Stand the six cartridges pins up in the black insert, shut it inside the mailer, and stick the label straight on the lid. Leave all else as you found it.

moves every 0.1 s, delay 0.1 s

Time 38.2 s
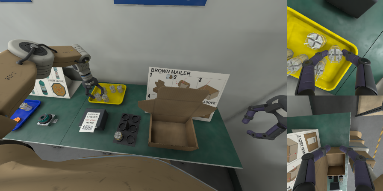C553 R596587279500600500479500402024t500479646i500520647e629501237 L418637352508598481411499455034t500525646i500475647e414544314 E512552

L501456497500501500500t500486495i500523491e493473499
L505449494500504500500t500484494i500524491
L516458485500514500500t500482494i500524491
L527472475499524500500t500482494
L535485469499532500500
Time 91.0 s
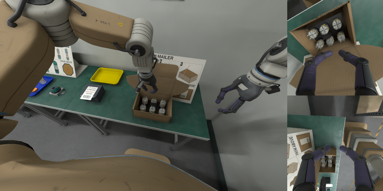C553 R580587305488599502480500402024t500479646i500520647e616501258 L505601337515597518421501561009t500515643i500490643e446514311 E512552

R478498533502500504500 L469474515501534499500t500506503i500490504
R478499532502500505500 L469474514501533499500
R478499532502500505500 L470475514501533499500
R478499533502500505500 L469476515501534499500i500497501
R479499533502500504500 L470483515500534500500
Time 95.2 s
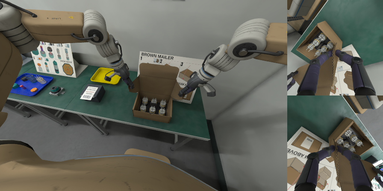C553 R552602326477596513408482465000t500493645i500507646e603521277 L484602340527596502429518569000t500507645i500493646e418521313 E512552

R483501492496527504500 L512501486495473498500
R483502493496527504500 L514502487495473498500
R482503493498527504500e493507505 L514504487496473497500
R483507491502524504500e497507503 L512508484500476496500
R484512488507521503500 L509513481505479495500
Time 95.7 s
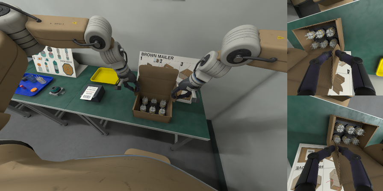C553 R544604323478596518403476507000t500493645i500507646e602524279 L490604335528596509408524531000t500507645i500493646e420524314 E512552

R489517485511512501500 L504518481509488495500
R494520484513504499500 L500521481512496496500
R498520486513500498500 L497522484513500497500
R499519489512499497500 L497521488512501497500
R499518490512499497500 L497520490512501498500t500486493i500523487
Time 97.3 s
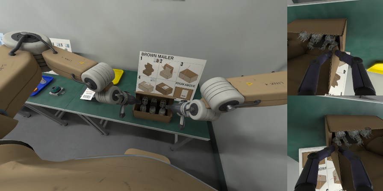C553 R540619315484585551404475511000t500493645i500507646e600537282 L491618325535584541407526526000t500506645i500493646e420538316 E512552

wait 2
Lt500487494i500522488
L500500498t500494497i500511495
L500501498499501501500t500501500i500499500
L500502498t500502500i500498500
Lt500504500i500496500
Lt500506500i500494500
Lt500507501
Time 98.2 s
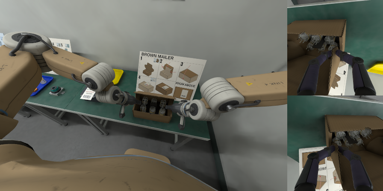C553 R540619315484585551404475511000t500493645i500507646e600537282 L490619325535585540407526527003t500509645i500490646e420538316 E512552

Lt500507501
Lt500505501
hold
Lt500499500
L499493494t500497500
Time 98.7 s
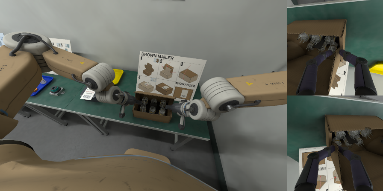C553 R540619315484585551404475511000t500493645i500507646e600537282 L490619325535585540407526527017t500519646i500485647e420539316 E512552

L498484487498500501500t500499500i500498500
L492478485498504502500
L483476490498510503500
L472474498499519503500
L463473505501527504500
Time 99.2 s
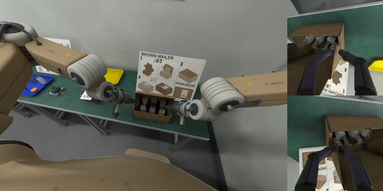C553 R540619315484585551404475511000t500494645i500507646e599537282 L484609321537587533411523538018t500517646i500483647e410531313 E512552

L467475506508530501500
L481479502515529497500
L494483498520526493500
L500485496522524490500
L502486495523523489500
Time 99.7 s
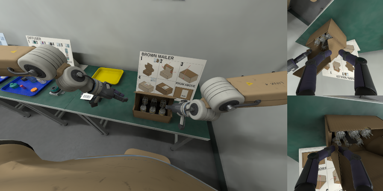C553 R540619315484585551404475511000t500493645i500507646e600537282 L476600322555577532438512577018t500517646i500483647e386534299 E512552

L501487496524523489500
L501486497524524489500
L501486498524524489500
L502486498524524488500
L502486498524524488500
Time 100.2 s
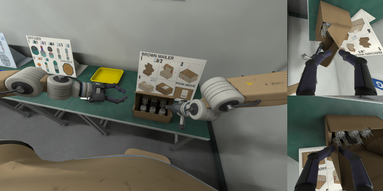C553 R540619315484585551404475511000t500493645i500507646e600537282 L477593321580552530474484595018t500517646i500483647e371543281 E512552

L504487497524523489500
L508488496524524489500
L512490495523523489500e509506515
L514491495522522490500e512505520
L512492495518518492500
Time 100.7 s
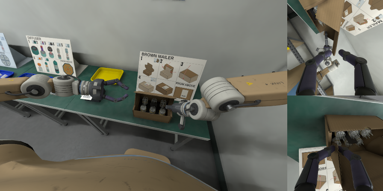C553 R540619315484585551404475511000t500493645i500507646e600537282 L481587319596526509506447585018t500517646i500483647e370546279 E512552

L509494496513513494500
L506497497507507496500
L503498498503503498500
hold
hold
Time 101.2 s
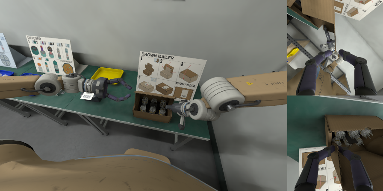C553 R540619315484585551404475511000t500493645i500507646e600537282 L484585318598518496515433573018t500517646i500483647e374548285 E512552

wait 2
Rt500517491i500472483 L509501498499500501500
Rt500526484i500461470 L516502497498500501500
Rt500529481i500457465 L521503497
L521503497499500500500t500494500i500505500
Ri500457464 L520502498
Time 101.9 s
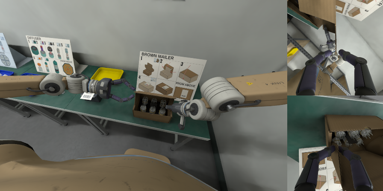C553 R540619315484585551404475511000t500494644i500507646e600537282 L490586317598519496515435574018t500517646i500483647e378550290 E512552

L516501498t500494500i500505500
L509500498t500494500i500505500
Rt500522487i500465475 Lt500499500i500505500
Rt500508497i500486494 Li500505500
Rt500499500i500501500 L501499499i500506500
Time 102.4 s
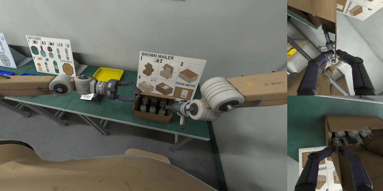C553 R540619315484585551404475511000t500494644i500507646e600537282 L495587317598518496515435575003t500510647i500490647e380551292 E512552

Rt500497500i500503500 Lt500494498i500506497
Rt500495499i500504499 Lt500481491i500522487
Rt500493500i500506500 Lt500470483i500536473
Rt500493501 Lt500467478i500542465
Rt500494502
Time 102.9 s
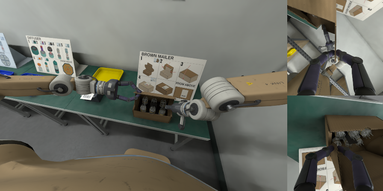C553 R540619315484585551404475511007t500488645i500511646e600537282 L495587317598518496515435575000t500508646i500494646e380551292 E512552

Rt500497501
Rt500500501
R500497497t500501500
R499490491499500501500
R499482484498499501500t500495499i500506500 L500499498502500500500
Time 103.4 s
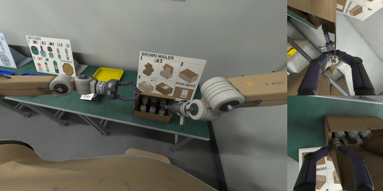C553 R540619315484585551404475511015t500484646i500515646e600537282 L495587317598518496515435575000t500507645i500494646e380551292 E512552

R507477483497493499500t500482500i500518500 L500501496509500498500
R518475484497486497500t500480500i500520500 L499504493518500497500
R531474488498478496500 L499506492523499496500
R537473491499471494500 L499506492524499495500
R528475495502467491500 L499508492527500494500
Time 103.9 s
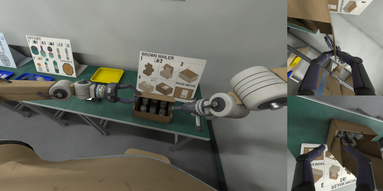C553 R550606307475588541403480485055t500464646i500535647e617528270 L495590315599513501511416553000t500507645i500494646e379554290 E512552

R513479498504467488500 L499510492530500494500e503511499
R502482500506468486500 L498513492531500493500
R498483500508469486500 L499514494532500493500
R498484499508469487500e495484499 L499515495532499494500
R497484499508469487500 L500516497533499494500
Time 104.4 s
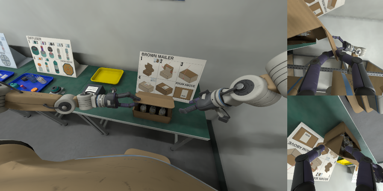C553 R552598307473589537422503437056t500463646i500536646e621523267 L494595312600502504501400507000t500507645i500494645e380560290 E512552

R493485500508470487500 L500517498533500493500
R486487502508471487500 L501517499533500493500
R470492506506476489500 L501517500533499493500
R456498509504482492500 L501516501532499494500
R448502510504486494500 L501514502529500494500
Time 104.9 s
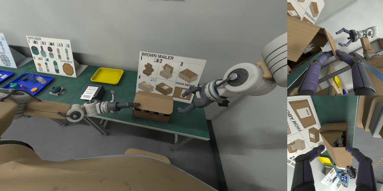C553 R540592310475591535467525409056t500463646i500536646e608515274 L494605311599487501490416447000t500507645i500494645e388572291 E512552

R449503509504489495500 L502512504525500495500
R459502507503492497500e459496516 L502511504524500495500i500541467
R471500504502494498500e471499510 L502510504523499496500
R486499502e486499504 L502506502515500497500
Re496502502
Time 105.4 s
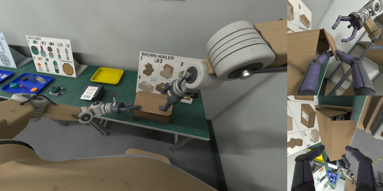C553 R522594313476591535481531407056t500463646i500536646e590514281 L495610313598480495484442420000t500507645i500494645e395578292 E512552

hold
hold
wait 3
R501498499 L502497499
hold
hold
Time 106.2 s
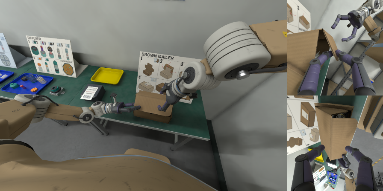C553 R522594313476591535481531407056t500463646i500536646e589514281 L495611313598480494484443419000t500507645i500494645e396579292 E512552

hold
R499511498501501500500
R498522498502503500500
R499526500
R501521502 Lt500475485i500534478
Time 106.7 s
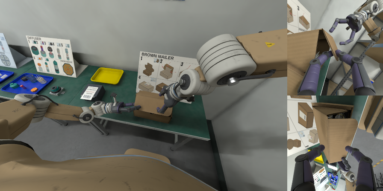C553 R521600313477590537479532408056t500463646i500536646e588517283 L495610314598480494484443419000t500507645i500494645e396579292 E512552

R502512501 Lt500491496i500513494
R501504500 Lt500501500i500499500
Rt500501500 Lt500503500i500498500
Ri500500501 Lt500505500i500496500
Lt500508500i500494500
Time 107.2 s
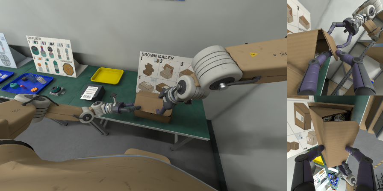C553 R521604314477590537478532408057t500463646i500536646e588521284 L495611314598480494484443419002t500509646i500490646e396579292 E512552

Lt500506500i500494500
Rt500502500 L501498499t500503500i500495500
Li500496500
hold
L499499500t500504500i500493500
L488501500i500493500
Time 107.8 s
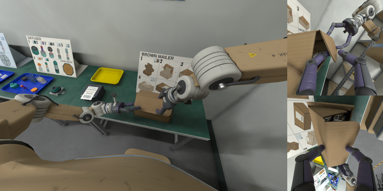C553 R521604315477590537478532408057t500463646i500537647e587522284 L495610314598480494484444419015t500516646i500484646e396579292 E512552

L476503500499500500500i500492500
L468503497493499500500i500496500
R501499499501500499500i500498500 L466501494485498500500i500501500
R501502500505500499500 L465498491476496500500i500504500
R502505503508500498500 L464497490470495500500e473489478
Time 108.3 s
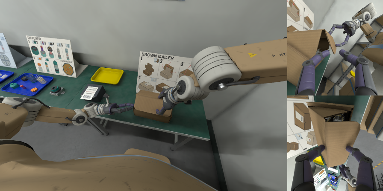C553 R521604314477590537478532408057t500464646i500537647e587522284 L483612313598480498485435425026t500520646i500477646e389578286 E512552

R503508505508500498500t500499500i500497500 L459501495470492501500
R503509508506500499500 L452506502473489501500
R504509510502500500500i500496500 L450510508477488501500
R504509511497500501500i500496500 L449512511480487502500
R504510510495501501500i500495500 L448513513481487502500
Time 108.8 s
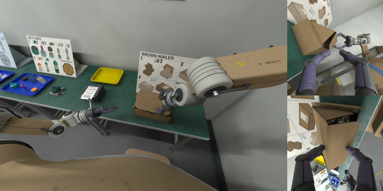C553 R523608318479587545479541411058t500463646i500538647e586525286 L460614314596486522495407463022t500520646i500481646e376572274 E512552

R503512507496500501500 L448513513481486502500
R501512502501500500500i500496499 L448513513482486503500
R500511497506500499500t500501500e492506503 L449513513482486503500
R499510493508500498500i500496499 L450513513482487502500
R499507492508500498500 L448513513481486502500
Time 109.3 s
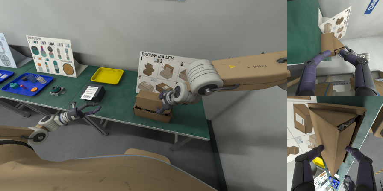C553 R523614321479588543479539410057t500462646i500536646e587529286 L433622321589502546505400496022t500520646i500481646e370568265 E512552

R499504494505500499500i500496500 L450512513482486503500
R500501496 L452511513483487503500
Rt500506499i500493500 L460509510485489503500
Rt500508499i500492499 L471506507489492502500
L487503503495496501500
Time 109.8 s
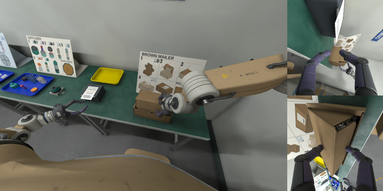C553 R523616319480585550479546414058t500461646i500535646e585530287 L406630328575524561506405530022t500520646i500481646e367562262 E512552

L495500501
hold
hold
R501498498493501502500t500505499i500495499 L504499507
R500497498485502504500t500502500i500498500 L507499515499500500500t500496500i500504500
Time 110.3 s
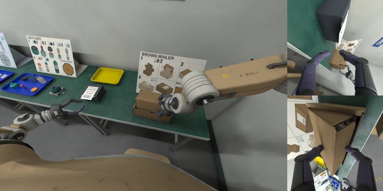C553 R523616319480584550479546414057t500461646i500535646e584530287 L403630329574526562506406533022t500520646i500481646e367562262 E512552

R501496498480502506500t500499500i500501500 L507498519
R500498497477501506500t500499500i500502500 L506498519t500496500
R500501494474501507500 L504498517t500496500i500504500
R499505492473500507500 L503498514500499500500t500496500i500504500
R499510491476500507500 L502498508t500496500
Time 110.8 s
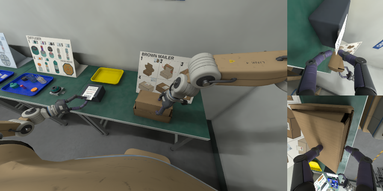C553 R522616317473594519474512404061t500458646i500536646e589531286 L405631339574526562505406534013t500515646i500485646e369564265 E512552

R499514491482500505500t500503500 Lt500496500i500504500
R500514493488500503500t500504500 Lt500496500i500504500
R500512496494500502500 Lt500496500
Lt500496500i500504500
R500502497t500506500i500494500 L501497499t500501500i500504500
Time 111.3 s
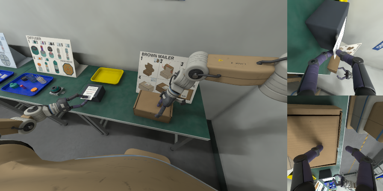C553 R522621314466594493474483405060t500460646i500536646e587537287 L406630341574526562505406534002t500509646i500491646e369565266 E512552

R501493498499501500500t500512500i500488500 L501488499i500504501
R501482500499503500500 L503476499t500497499i500502499
R504478507500510500500t500512500i500489500 L508464497t500492497i500507496
R507482514500519500500t500510500i500496500 L514457496t500488496i500513493
R509487520501527500500t500504500i500496500 L525456494500501500500t500489495i500515492
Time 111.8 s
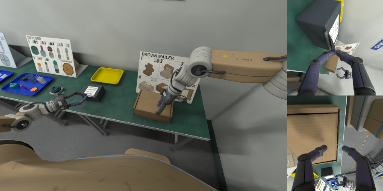C553 R522616315465594495468483407036t500472646i500525646e588534286 L407622341573527563505406534000t500508646i500493646e366556265 E512552

R511491524501531500500t500504500i500497500 L535461493
R511492526501533500500t500502499i500495499 L546474491500502500500
R510493526501533500500t500502500i500498500e498499500 L553488490500503500500t500491496
R510492526502533500500t500503499i500495499e495498500 L557495490501503500500
R509492525502533499500t500499501i500501501e493498503 L556497490500503500500
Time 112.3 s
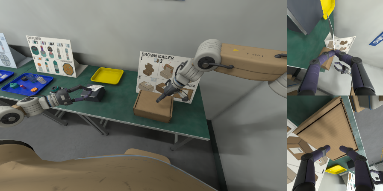C553 R527611330469594516421484441023t500479645i500519646e590533286 L429607337575527561506406534000t500506645i500494646e363543262 E512552

R509492523502531499500t500503499i500495499e488498503 L556496489500503500500
R508492522502529500500t500499501i500502501 L557496489500503500500
R507496516501522500500 L557498489
R505496511501515500500 L556496489500502500500e512527518
R503498505 L557497489500502500500
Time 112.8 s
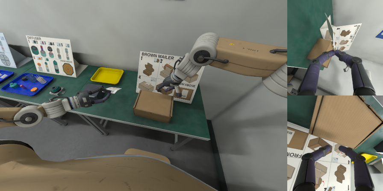C553 R531609341480593530403485481022t500480646i500518646e586533287 L455607333577527558507406534000t500506645i500494646e366552266 E512552

R501498501501503500500 L558497489500503500500
L557497489
R501498498500500500500 L556496489500502500500
L557497489500502500500
L556498489500502500500
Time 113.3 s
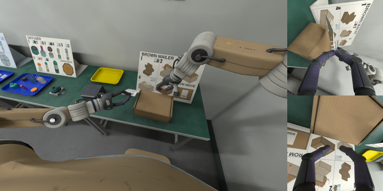C553 R532608343482593531402485488024t500479646i500519647e584533287 L484606328579526555508406534000t500506645i500494646e376570277 E512552

L551500490500502501500e539530519
L547501491e539526517
L543502491e539524512
L539504491500500500500e537522507
L534504492
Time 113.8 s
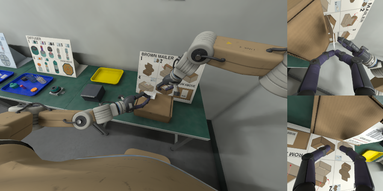C553 R531608343482593531402485488024t500479646i500519647e584533287 L510606324580527553509406533000t500506645i500494646e396586285 E512552

L527504494
L515501496
hold
hold
hold
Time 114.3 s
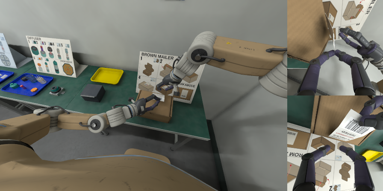C553 R531609343482593531402485488024t500479646i500519647e584533287 L521608322580527553509406533000t500506645i500494646e407592286 E512552

hold
hold
L500499499
hold
Lt500490495i500514494
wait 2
L501506496
R500500498 L501512493
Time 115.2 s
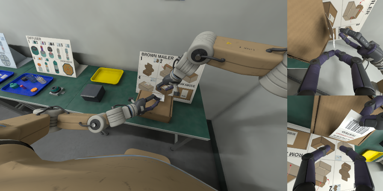C553 R531609343482593531402485488024t500479646i500519647e584533287 L520609322580527553509406533000t500506645i500494646e407592286 E512552

R497508496500500497500 L501515493
R493517494499500494500 L501514495
R490522493498499492500 L500513498
R491522493498499492500 L500511499
R493519493498500494500 L500506499
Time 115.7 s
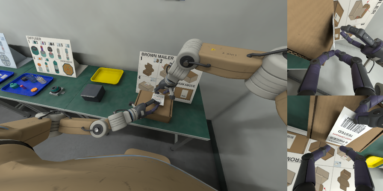C553 R529616341490595529401493487024t500479646i500519647e577535288 L521616320580527553509406533000t500506645i500494646e408595283 E512552

R495516495499500496500 L501501498t500492496i500510495
R498513496500500497500 Lt500497499i500504499
R498511496500500497500 L501497498t500501500i500499500
R499507497 Lt500503500i500497500
Ri500501500 L501498499t500505500i500495500
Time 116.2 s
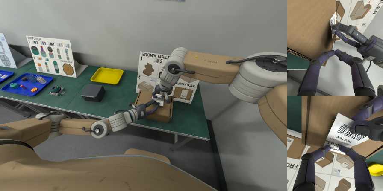C553 R527622340497596528401501487022t500480645i500519646e569539288 L521617320580527553509406533000t500507646i500492647e408596282 E512552

Lt500508500i500493499
Ri500502501 Li500492500
L500499497i500493500
Ri500502501 L499498495i500495500
L499498494
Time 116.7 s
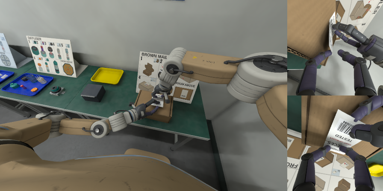C553 R527622340498596528401501487023t500480645i500519646e568539289 L521617320580527553509406533015t500515646i500483647e408596283 E512552

Rt500499502 L500499493i500499500
Ri500503502 L500499493
L500499493i500501499
L500499493i500502499
L500499492i500503499
